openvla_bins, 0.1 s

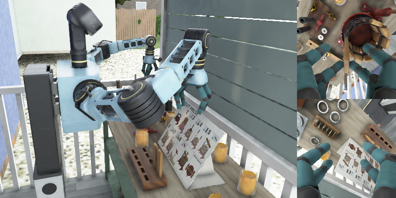R 146 24 847, -2 94 34, -84 -20 50, 57, tips 19 -37 131, 19 37 132, -19 36 131, -19 -36 131. L 5 -154 1628, -1 94 34, -59 27 -77, 57, tips 19 37 131, 19 -37 131, -19 -12 130, -19 12 130. Base. Camera 742, 2 -94 -34

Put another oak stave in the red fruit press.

128 128 128 128 128 128 130 128 128 128 128 128 128 128 128 128 128 128 128 128 139 132 128 128 128 130 128 128 128 128 128 128 128 128 128 128 128 128 128 128 128
